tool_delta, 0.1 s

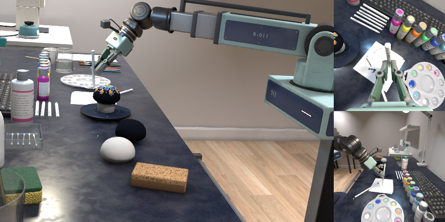R -193 324 1484, -57 77 -29, -64 -20 74, 8. Camera 419, 3 29 96, 100 -10 0

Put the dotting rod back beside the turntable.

R485506516498501506492
